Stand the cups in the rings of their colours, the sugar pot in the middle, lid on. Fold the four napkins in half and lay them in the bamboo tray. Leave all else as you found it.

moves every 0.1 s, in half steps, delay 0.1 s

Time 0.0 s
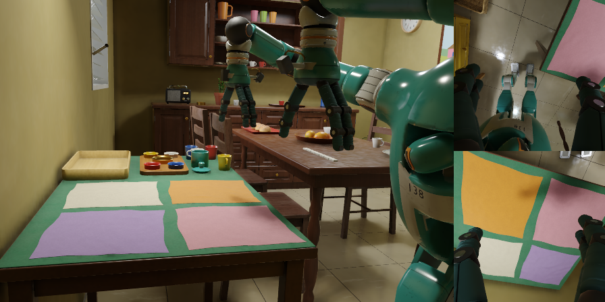C510 R508519508500600499550499414126t500425646i512574647m488574647e556477564 L540516415500600500450500587126t500575645i512426647m488426647e586471357

hold
L503500497500498500500
L507500492500494500500
L513502481500486500500
L521502471500480500500
L528504463500474500500
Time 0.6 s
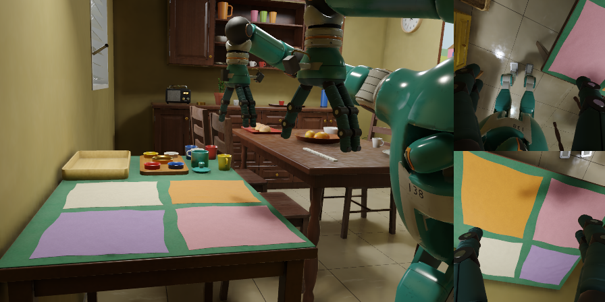C510 R508519508500600499550499414126t500425646i512574647m488574647e556477564 L542517412500600500444500583126t500575645i512426647m488426647e587471354

L532504456500468500500
L536504451500466500500
L536504451500466500500
L536502451501466498500
L536502451501466498500
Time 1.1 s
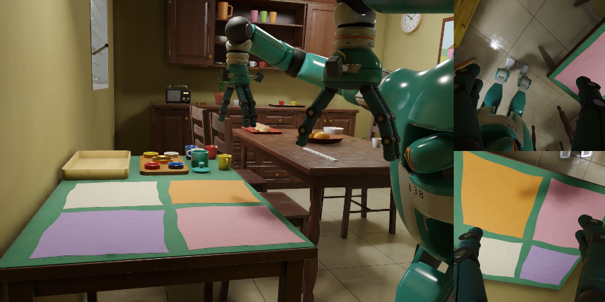C510 R508519508500600499550499414126t500425646i512574647m488574647e556477564 L550518401500600500424500565126t500575645i512426647m488426647e596471342

L535504453500466500500
L534504452500466500500
L534504451500466500500
L536504451499466497500
L536504451499466497500e551492469
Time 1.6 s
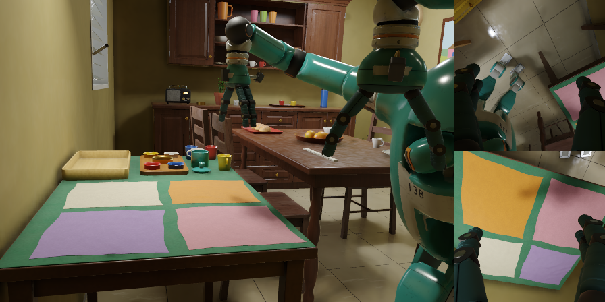C510 R508519508500600499550499414126t500425646i512574647m488574647e556477564 L561519386499600500406499533126t500575645i512426647m488426647e609471331

L535504453500466500500
L535502453500466500500
L536504451501466498500
L534504451500466500500
L536504451500466500500
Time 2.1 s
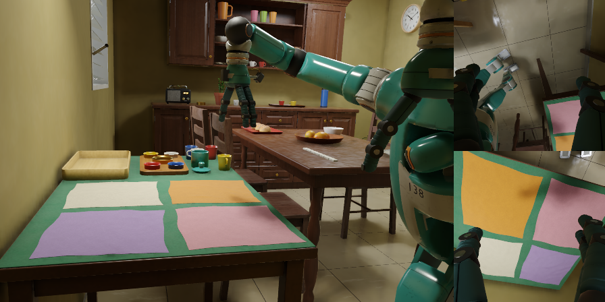C510 R508519508500600499550499414126t500425646i512574647m488574647e556476564 L571520373500600501400500501126t500575645i512426647m488426647e624470322

L536504451498466499500
L536504451498466499500
L534504452500466500500
L535504453500466500500
L536504451501466498500
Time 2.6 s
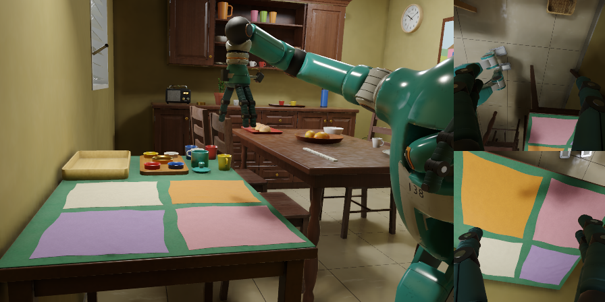C510 R508519508500600499550499414126t500425646i512574647m488574647e556476564 L581521360500600500405500469126t500575645i512426647m488426647e640471317

L536502451501466498500
L536504451500464500500
L536504451500464500500
L533504454498468499500
L528502461498474499500
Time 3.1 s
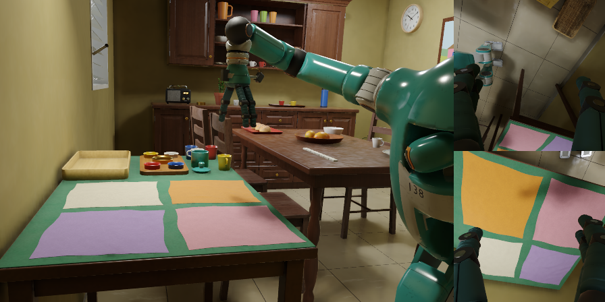C510 R508519508500600499550499414126t500425646i512574647m488574647e556476564 L591522346500600501420500440126t500575645i512426647m488426647e657472316

L523502472500480500500
L515502480500486500500
L508502490500492500500
L501500496
hold
